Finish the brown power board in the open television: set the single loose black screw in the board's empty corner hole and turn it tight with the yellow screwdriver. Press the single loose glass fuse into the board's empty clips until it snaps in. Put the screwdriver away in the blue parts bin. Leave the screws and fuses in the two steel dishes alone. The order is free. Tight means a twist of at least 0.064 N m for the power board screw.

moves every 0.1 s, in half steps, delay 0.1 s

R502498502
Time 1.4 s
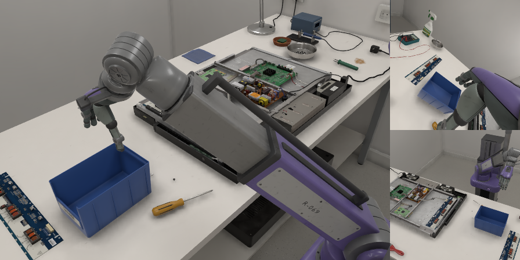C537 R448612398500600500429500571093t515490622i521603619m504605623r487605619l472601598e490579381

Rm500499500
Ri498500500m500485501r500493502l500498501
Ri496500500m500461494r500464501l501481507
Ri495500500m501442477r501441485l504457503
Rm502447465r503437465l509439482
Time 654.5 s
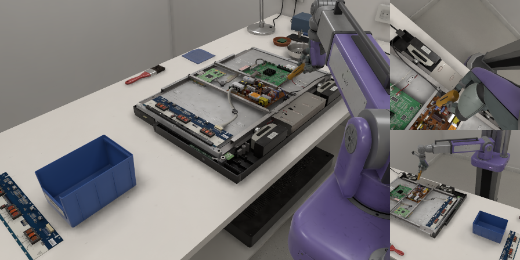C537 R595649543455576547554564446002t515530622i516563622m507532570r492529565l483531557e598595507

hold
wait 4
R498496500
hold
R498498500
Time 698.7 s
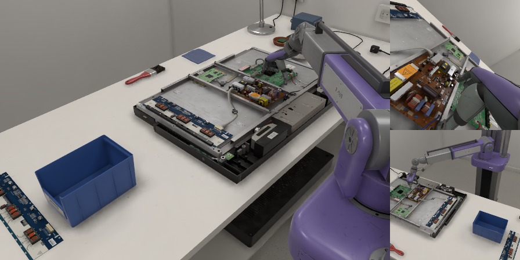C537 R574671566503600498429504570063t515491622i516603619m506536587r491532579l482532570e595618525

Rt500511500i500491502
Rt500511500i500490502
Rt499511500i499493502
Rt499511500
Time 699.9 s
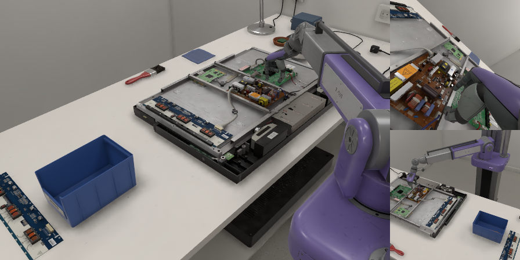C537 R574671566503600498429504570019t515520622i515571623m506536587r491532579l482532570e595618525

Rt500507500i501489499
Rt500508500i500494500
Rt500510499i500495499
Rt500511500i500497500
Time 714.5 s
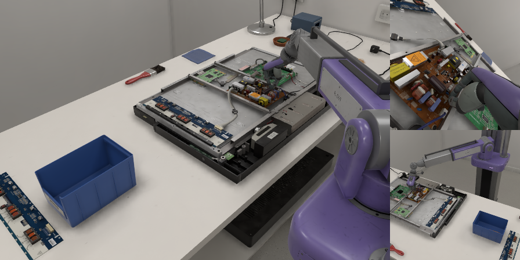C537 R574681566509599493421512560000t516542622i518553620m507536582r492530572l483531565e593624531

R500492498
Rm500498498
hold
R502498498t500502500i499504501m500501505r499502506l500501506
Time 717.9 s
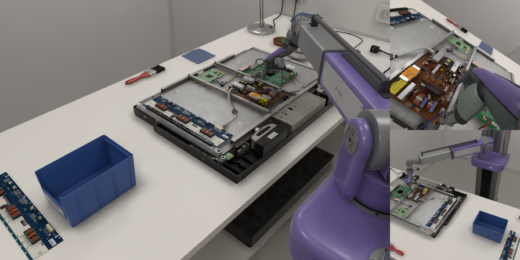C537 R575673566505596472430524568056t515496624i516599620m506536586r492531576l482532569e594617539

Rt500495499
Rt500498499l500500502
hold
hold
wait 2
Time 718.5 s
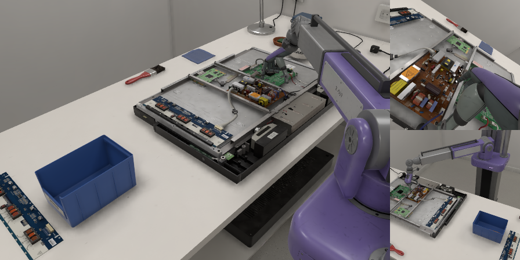C537 R575673566505596472430524568065t515490622i516603618m506536587r492532578l482532571e594617539

R500498498505498495500t500504500i499487500
R498498498510498490500t500508500i499480493
R498500498513496485500t500510500i501479488
R496502501515496483500t500511500i502485487
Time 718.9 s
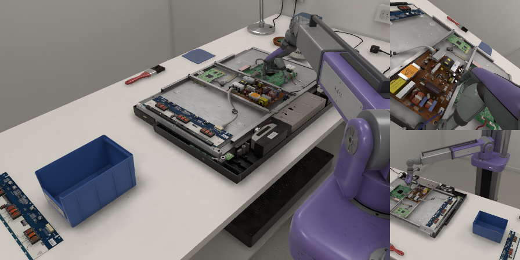C537 R575673566512597477431524568048t515497622i515585613m506536587r492532578l482532571e591616536

R496502499513498485500t500510496i502489492
R498500498510498490500t500512489i501490497
Rt500510487i501491499
Rt501510488i501490499
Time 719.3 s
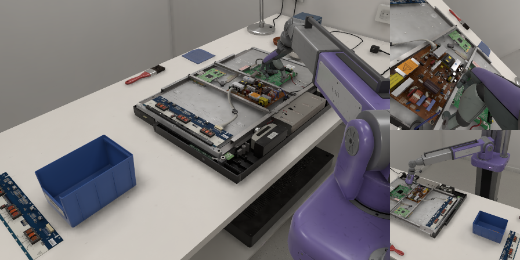C537 R575674567520597484432525568028t516511613i517572606m506536586r492532578l482532571e588616533

Rt501510492i501490499
Rt501510494i501489498
Rt501510497i501495499
Rt501511498i501496499
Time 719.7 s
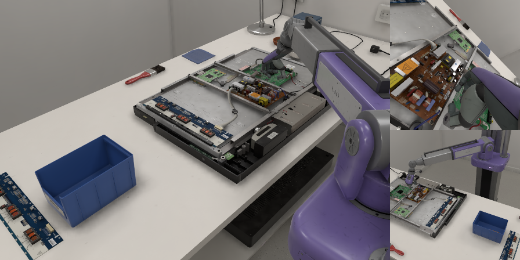C537 R575674567520597484432525568010t517523604i519560604m506536586r492532578l482532571e587616533

Rt501511500
Rt501510500i500498500
hold
Rt500498499i500496499m500500499r500499498l501500499
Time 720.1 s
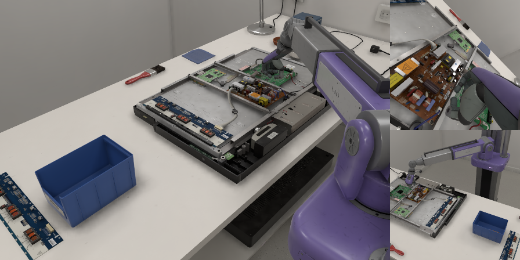C537 R575674567520597484432525568000t518535604i519558604m506536586r492532578l482532571e587616533

Rt500497500i500499500m500500501r500500499l501500500
Rt500501500
Ri500502500m500500501
Rt500505500i500501500
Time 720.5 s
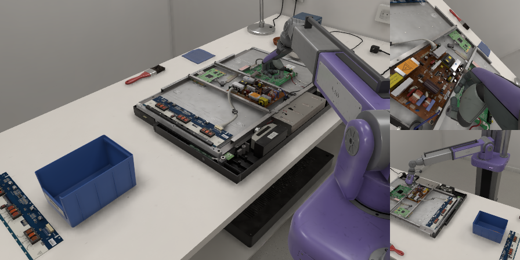C537 R575674567520597484432525568000t518535604i519557604m506536587r492532578l482532570e587616533

Rt500501499i500499499m500500499
Rt500499500i500501500
Rt499500500
Rt500502500i500501501
Rt500502500
R500504498m500500501
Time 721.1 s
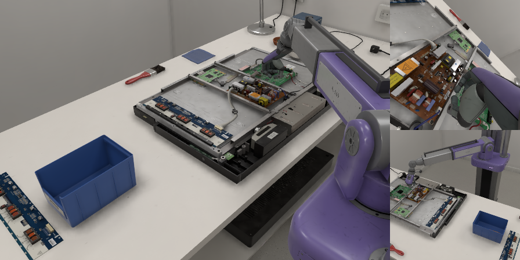C537 R575674567520597484432525568000t517537604i519558604m506536586r492532578l482532570e587616533

R500512498
R502520498
R502528498
R500530500
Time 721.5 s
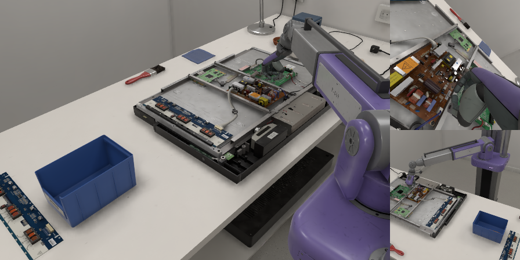C537 R575678566520597484432525568000t518538604i519558604m506536587r492532578l482532570e588620533

R500524500502500498500
R500518498
R500514498
R500508498
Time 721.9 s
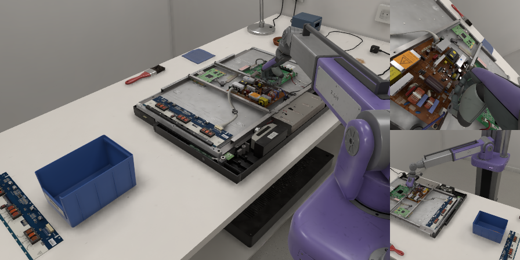C537 R575683567521597485432525569000t518538604i519558604m506536587r492532578l482532570e587624533

hold
hold
hold
R502498500
R502500500
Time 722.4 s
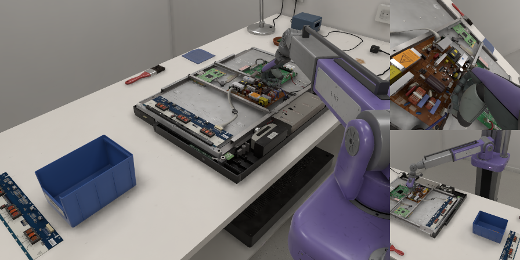C537 R575683567521597485432525569000t518538604i519558604m506536587r492532578l482532570e587624533

R500502498500500502500
R500502498
R502502500
R502502500
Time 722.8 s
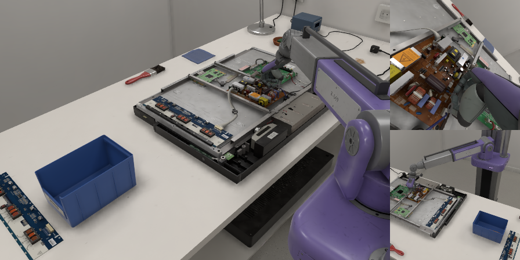C537 R575684567520597485432525569000t518538604i519558604m506536587r492532578l482532570e588625533

R500502498
R500502498
hold
hold
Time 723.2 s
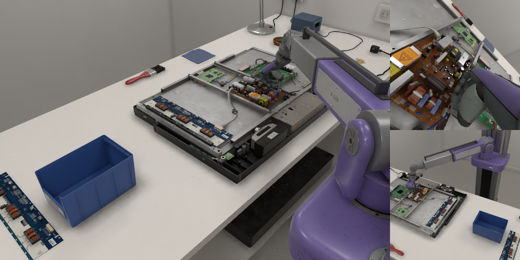C537 R575685567520597485432525569000t518538604i519558604m506536587r492532578l482532570e588626533

hold
Ri500500499
hold
hold
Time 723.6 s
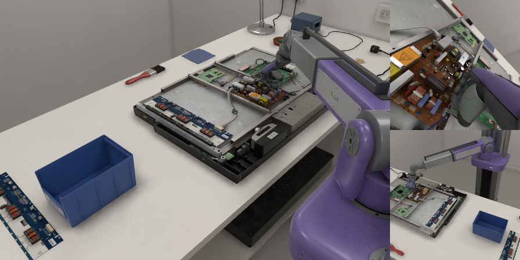C537 R575685567520597485432525569000t518538604i519558603m506536587r492532578l482532570e588626533

hold
hold
hold
Ri499500501
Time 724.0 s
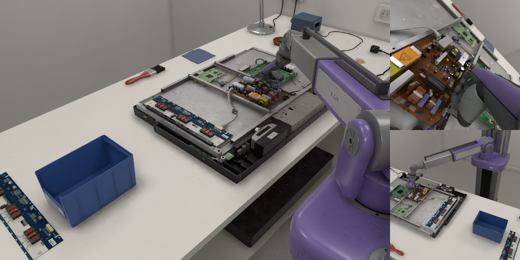C537 R575685567520597485432525569000t518538604i519558603m506536587r492532578l482532570e588626533

hold
hold
hold
hold
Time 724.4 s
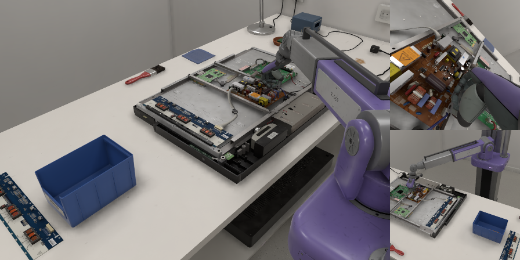C537 R575685567520597485432525569000t518538604i519558604m506536587r492532578l482532570e588626533

hold
hold
hold
hold
